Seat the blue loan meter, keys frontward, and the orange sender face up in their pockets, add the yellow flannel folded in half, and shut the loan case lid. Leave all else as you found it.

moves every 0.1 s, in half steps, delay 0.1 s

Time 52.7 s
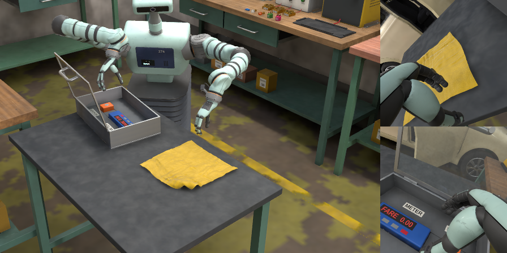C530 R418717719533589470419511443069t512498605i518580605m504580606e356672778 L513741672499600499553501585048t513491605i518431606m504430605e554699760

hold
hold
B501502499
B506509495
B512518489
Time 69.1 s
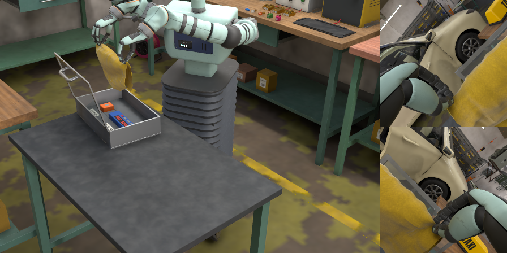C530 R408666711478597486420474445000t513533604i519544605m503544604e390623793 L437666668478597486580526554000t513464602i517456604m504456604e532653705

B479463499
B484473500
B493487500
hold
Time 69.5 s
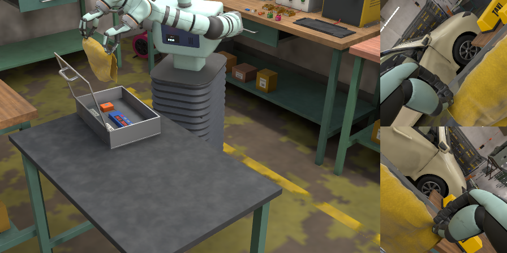C530 R395666726480597485420474446000t513533604i519544605m503544604e381623803 L424665683480597484580525554000t513464602i517456604m504456604e524653715

hold
hold
hold
hold
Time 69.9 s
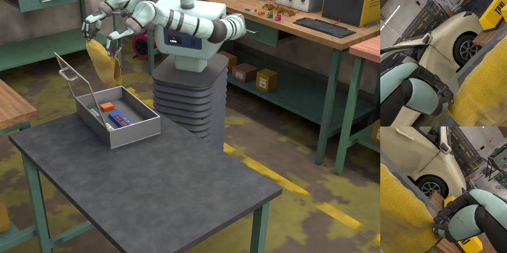C530 R398666722478597486420474445000t513533604i519544605m503544604e381623803 L428666679479597486580526554000t513464602i517456604m504456604e523653715

hold
hold
hold
hold
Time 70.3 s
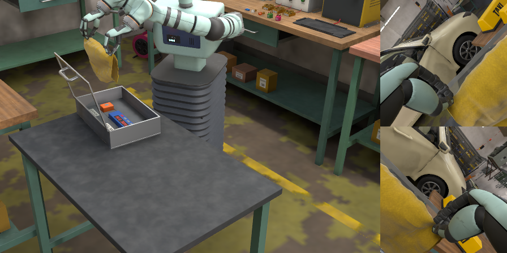C530 R397666724479597485420474446000t513533604i519544605m503544604e381623803 L426666680479597485580526554000t513464602i517456604m504456604e523653715

hold
hold
R500496506
hold
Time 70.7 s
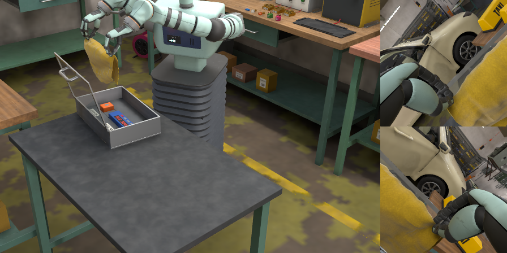C530 R397666723479597485420474445000t513533604i519544605m503544604e381623803 L427666680479597485580526554000t513464602i517456604m504456604e523653715

hold
hold
hold
hold
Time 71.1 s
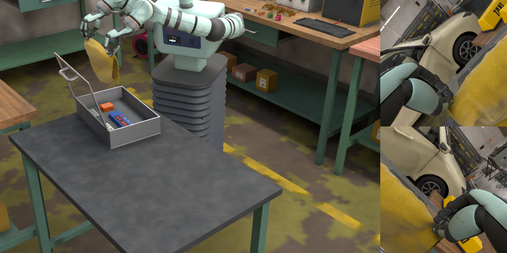C530 R397666723479597486420474445000t513533604i519544605m503544604e381623803 L427666680479597485580526554000t513464602i517456604m504456604e523653715

hold
R503508503 L503508503
R504522501 L503524503
R502542501 L504544501
R502562501 L504562501
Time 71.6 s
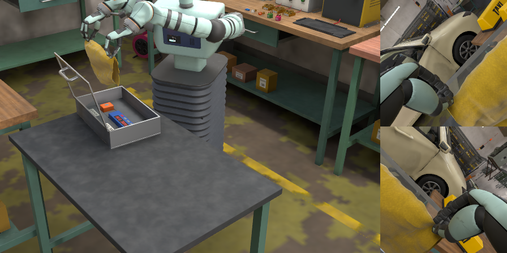C530 R397670723479597485420474446000t513533604i519544605m503544604e380625802 L427670680479597485580526554000t513464602i517456604m504456604e524656714

R504580501 L504578501
R503590503 L503588503
R501590503 L501590503
R498586499 L498588499
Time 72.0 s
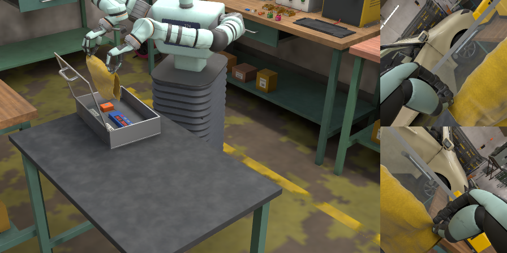C530 R397687723478597486420474446000t513533604i519544605m503544604e378630798 L427686680479597485580526554000t513464602i517456604m504456604e527664712

R494582498 L494582498
R493578497 L493578497
R491572494 L491572494
R491568494 L493568495e487536506
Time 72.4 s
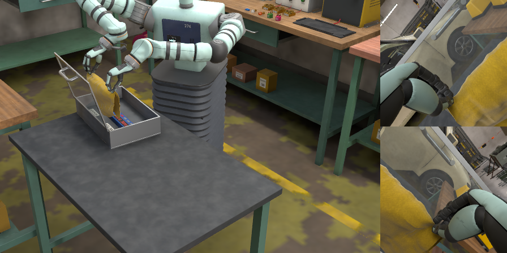C530 R395708722479597486420474446000t513533604i519544605m503544604e377640789 L425708679479597485580526554000t513464602i517456604m504456604e525678712

R500562500 L502564501500498500500e496532505
R510556508501500498500 L512558507
R524550516e513518468 L524550516501500498500
R534546522501500498500e521510463 L533546524
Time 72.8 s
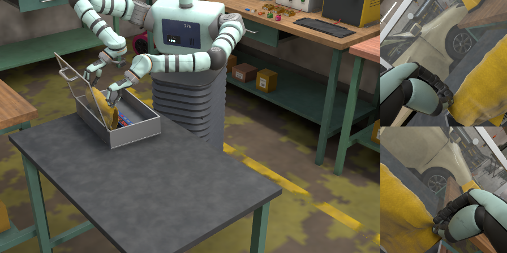C530 R395721722479597486420475445000t513533604i519544605m503544604e377645785 L425721679479597485580525555000t513464602i517456604m504456604e526683713

R539542526501500496500e526506463 L539544526503500499500
R543542528501500496500e532504459 L541542527503500497500
R541540527503500497500e534510458 L543540528502500494500
R539536526503500497500e530512463 L540536529
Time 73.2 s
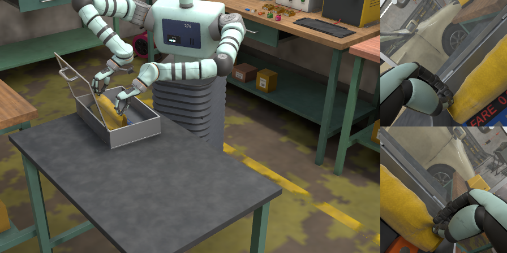C530 R403732727481597487420477445000t513533604i519544605m503544604e383646776 L433732684481597487580523555000t513464602i517456604m504456604e534690712

R538530528501500496500e531510467 L538530528503500497500
R536524528501500496500 L537524526503500497500
R535518525503500497500 L535520525503500497500
R532514522503500497500 L532516523503500497500
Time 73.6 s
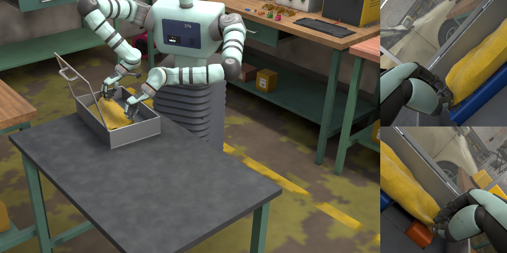C530 R411740733484598488419480445000t513533604i519544605m503544604e389649769 L441739690483598488581520555000t513464602i517457604m504456604e541694712

R525510519 L525510519501500496500
R518506514501500496500 L519506512
R510502508 L510502508
R505500504 L505498504501500498500
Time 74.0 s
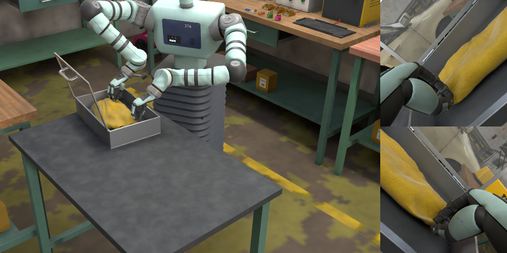C530 R417742737486598490419482444000t513533604i519544605m503544604e392651765 L447742694485598489581518556000t513464602i517457604m504456604e546696713

hold
hold
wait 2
R499496502 L499496504
R499496504 L497496503
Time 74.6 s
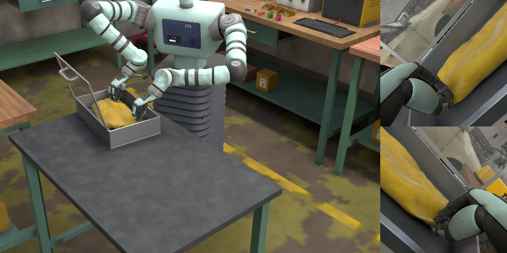C530 R418743737486599490419483444000t513533604i519544605m503544604e392651765 L447743694486599490581517556000t513464602i517457604m504456604e547696713

hold
hold
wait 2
R502492501 L503492503
R506484502503500499500 L505484504503500499500
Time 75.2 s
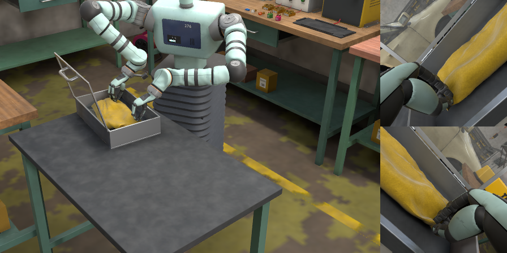C530 R417743737486599490419483444000t513533604i519544605m503544604e392651765 L447742694486599490581517556000t512464602i517457604m504456604e546696713

R509472506503500497500 L509472506503500497500
R509462506504500495500 L510462506505500493500
R510450506506500491500 L512450507506500491500
R510440506509500489500 L511440509506502490500
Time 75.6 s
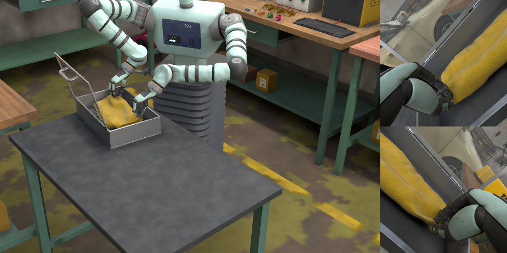C530 R419737738488599492418486444000t513533604i519544605m503544604e391647768 L448737695489599492582514556000t512464602i517457604m504456604e547692712

R510434506510500487500 L510434508510502487500
R509430506510500487500 L509430506510500485500
R507430505510500487500 L507430505510498485500
R507434505510500487500 L504432506510500485500
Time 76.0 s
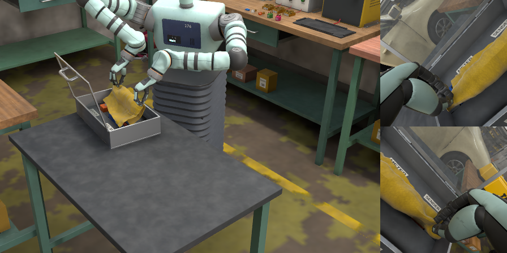C530 R421724739498600499417498444000t513533604i519544605m503544604e386638778 L451724696498600499583502556000t512463602i517457604m504456604e546680710

R505446504507500488500 L505444504509500489500t502496499m500501500
R503460503506500491500 L505460504506500491500t501505502i501498501m500500501
R504478501 L503478503t501502502i501501501m500502501
L502492501t501501502
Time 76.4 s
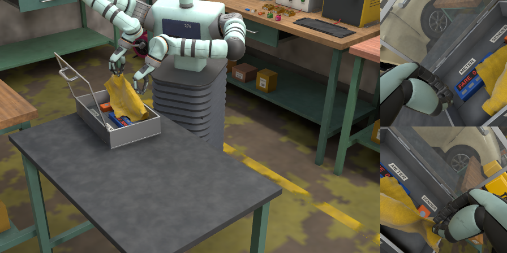C530 R422712740507600505418508444000t513533604i519544605m503544604e382633787 L452712697507600505582491556000t512464602i517456604m504456604e543670709

Lt500498501i500503500
Lt500497500i500502500
Lt501496499i499503499m500501500
R501496503 Lt501492497i499506498m500503499
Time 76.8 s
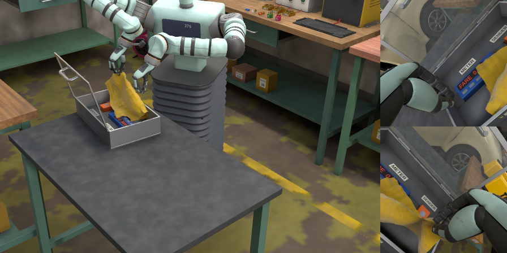C530 R422712740507600505418509444000t513533604i519544605m503544604e382633787 L452712697508600505582491556000t512465605i518457606m504457605e542669709

Lt501497499i500504499m500502500
Lt501497499i500503499
hold
Li499503499m500501499
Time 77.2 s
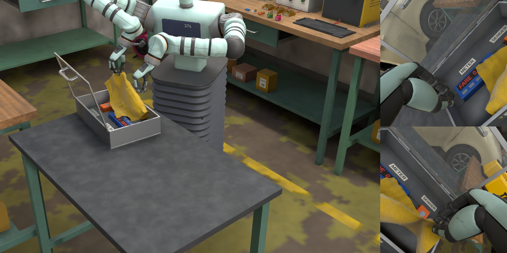C530 R422711740507600505418509444000t513533604i519544605m503544604e382633787 L452712697508600505582491556000t512465604i518458606m503458605e542669709

hold
hold
hold
Lt501496499i500504499
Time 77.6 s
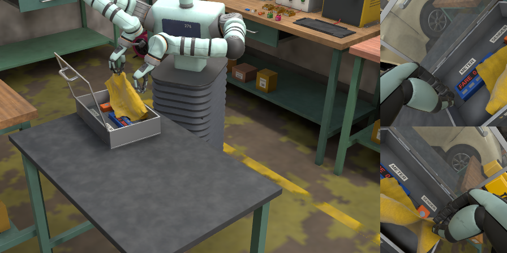C530 R422711740507600505418509444000t513533604i519544605m503544604e382633787 L452712697508600505582491556000t512465604i517457606m503459605e542669709

hold
hold
hold
hold
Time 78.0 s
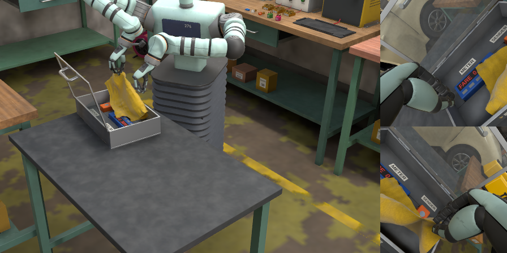C530 R422711740507600505418509444000t513533604i519544605m503544604e382633787 L452712697508600505582491556000t512466605i518459605m503459605e542669709

Lt501496499i500502500
hold
hold
hold
R503490499 L507492494t500498499i500501500m500499500
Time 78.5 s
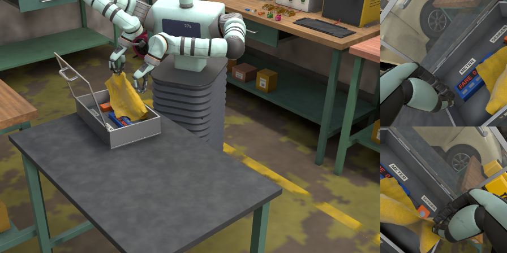C530 R422711740507600505418509444000t513533604i519544605m503544604e382633787 L452712697508600505582491556000t512465605i518458605m503459605e542669709

R502480494 L515486484t500508500i501491501m500490501
R502464490499500502500 L525478471t500521500i501479501m500482501
R502452484 L532470457t500525500i500478500m500480500
R502442479497500501500 L541466446t501518500i499482498
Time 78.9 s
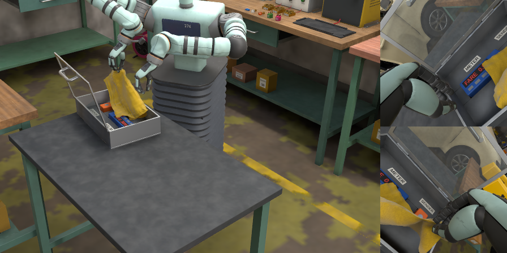C530 R422706738506600505418508444000t513533604i519544605m503544604e383631788 L456708692508600505582491556018t512477605i519446608m503446606e545668709

R501436477497500503500 L546468439499498502500i499489498m500488500
R504432474 L548476435497494501500i499495499
R508432469499500504500 L551486432497492501500t500501500
R513432467497500503500 L552498430497490503500
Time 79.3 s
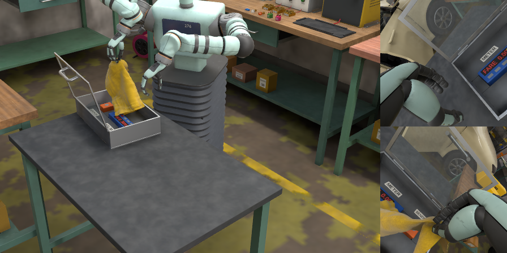C530 R423692732505600504418506444000t513533604i519544605m503544604e385626791 L465703678507600505581492558045t513490605i518432605m503432606e551667710

R519432464497500503500 L552504430496488505500
R524434462497500503500 L554508431496488505500
R527436459497500503500 L553508433495488502500
R527436459497500503500 L551508432495486502500
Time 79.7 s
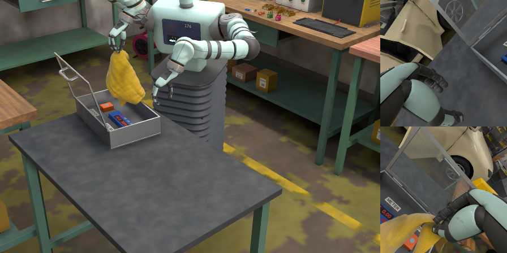C530 R427678723503600502418503444000t513533604i519544605m503544604e392620789 L477705661503600503576496565046t513490605i518431605m503431606e557669710

R527438459497500503500 L548508435496486505500
R529448454497498503500 L541506447497490503500
R534460447 L531504461496492500500
R539474440499496502500 L519500475
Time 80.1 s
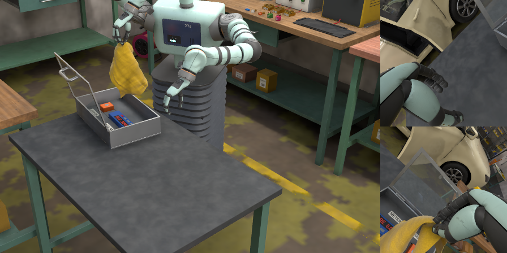C530 R434666712501600501418501443000t513533604i519544605m503544604e402615784 L487707648501600501570499572046t513490605i518431605m503431606e559672710

R541486435 L509498489497498501500
R543496431497496501500 L503498497
R544500429497494501500
R543502431498494499500
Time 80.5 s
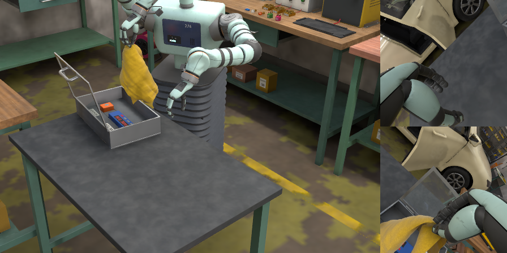C530 R443664697500600501420500441000t513533604i519544605m503544604e416617773 L489707644500600500569500573046t513490605i518431605m503431606e559673710

R541502437496494499500
R531502450
R521500465497498501500
R510498480
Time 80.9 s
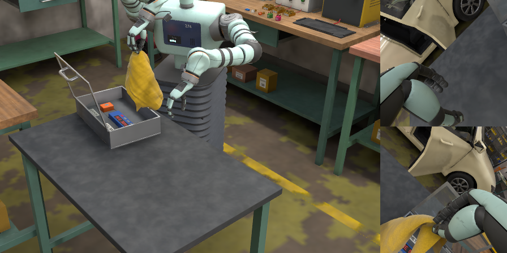C530 R452664683500600501421500438000t513533604i519544605m503544604e430624764 L489707644500600500569500573046t513490605i518431605m503431606e559673710

R502498494498498499500
R499498502
hold
R499498504
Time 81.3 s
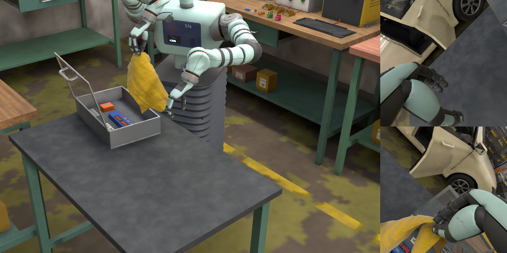C530 R453664681500600500422500437000t513533604i519544605m503544604e434626762 L489707645500600500569500573046t513490605i518431605m503431606e559673710

L501496503
hold
hold
hold
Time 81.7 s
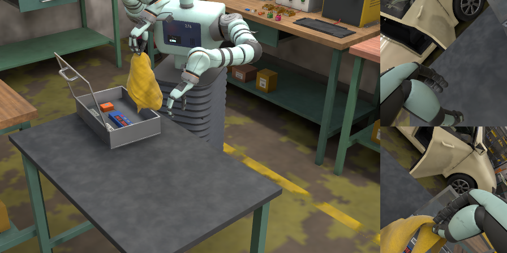C530 R453665681500600500422500437000t513533604i519544605m503544604e434626762 L489707644500600500569500573046t513490605i518431605m503431606e559673710

R496498505
hold
hold
L499496504
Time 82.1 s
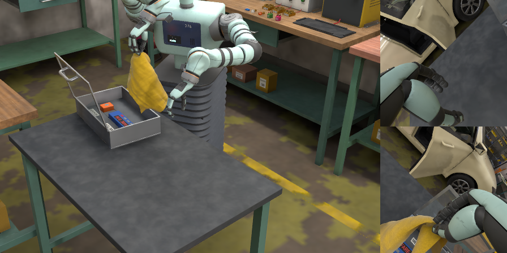C530 R453665681500600500422500437000t513533604i519544605m503544604e433626762 L489707644500600500569500573046t513490605i518431605m503431606e559673710

hold
hold
hold
R498496506
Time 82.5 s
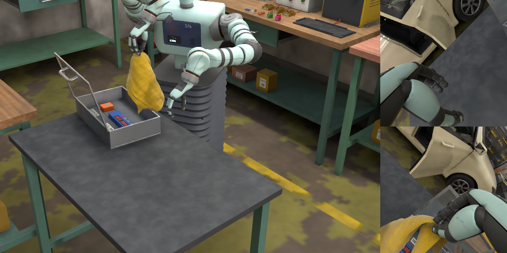C530 R453665681500600500422500437000t513533604i519544605m503544604e433626762 L489707644500600500569500573046t513490605i518431605m503431606e559673710

hold
hold
hold
hold
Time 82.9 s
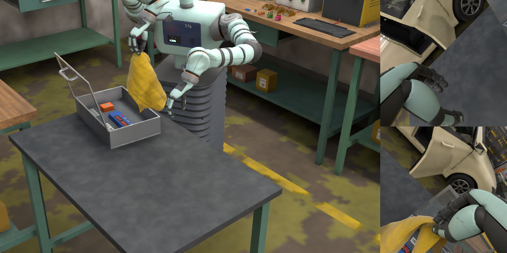C530 R453664681500600500422500437000t513533604i519544605m503544604e433626762 L489707644500600500569500573046t513490605i518431605m503431606e559673710

hold
hold
hold
B502502501
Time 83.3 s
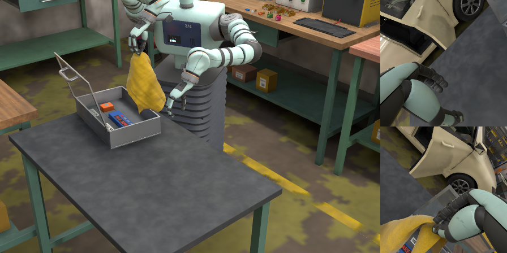C530 R453664681500600500422500437000t513533604i519544605m503544604e433626762 L489707644500600500569500573046t513490605i518431605m503431606e559673710

B506509503
B512519505
B519529508
B524537510
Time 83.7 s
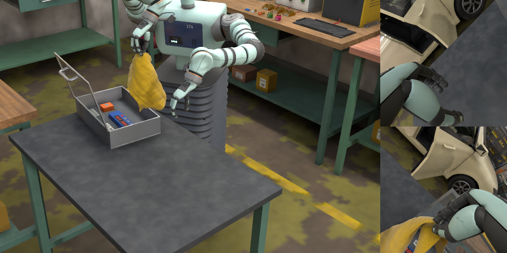C530 R459664675501600499423500436000t513533604i519544605m503544604e440626754 L496706638501600499567500574046t513490605i518431605m503431606e566673704

B528543512
B532548514
B534552515
B534553515
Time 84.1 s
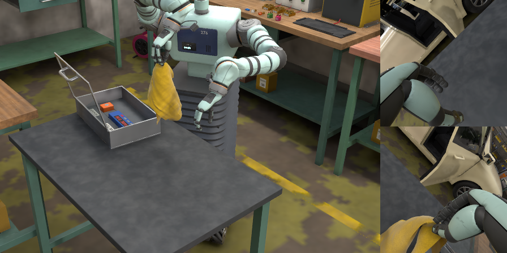C530 R482665652500600500426500433000t513533604i519544605m503544604e458626732 L520707617500600500564500577046t513490605i518431605m503431606e587673687

B533552515
B532550514
B530545513
B525539511
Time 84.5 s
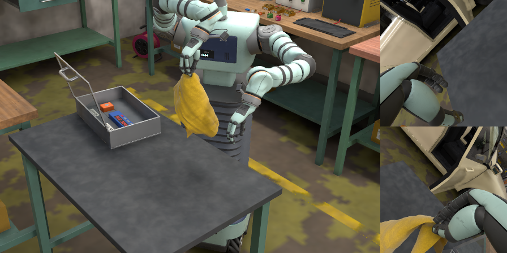C530 R504665633500600500428500430000t513533604i519544605m503544604e474626715 L543707600500600500561500579046t513490605i518431605m503431606e604673674

B520531509
B514521506
B508511503
hold
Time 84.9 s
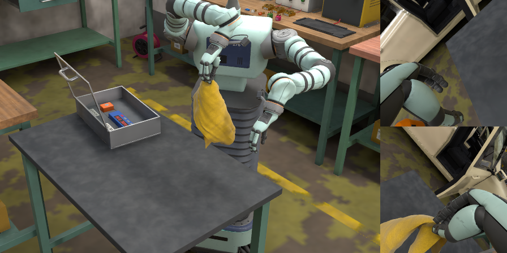C530 R518665621500600500430500428000t513533604i519544605m503544604e487625700 L558707589500600500559500581046t513490605i518431605m503431606e620672663

hold
hold
hold
hold
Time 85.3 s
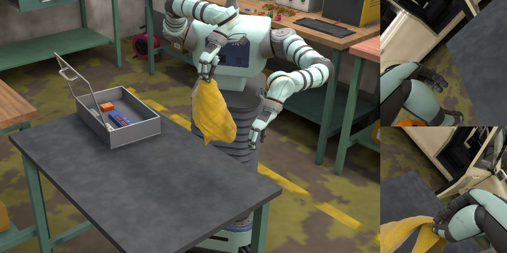C530 R516664622500600500430500428000t513533604i519544605m503544604e488626700 L557707590500600499559500580046t513490605i518431605m503431606e619672663

hold
hold
hold
hold
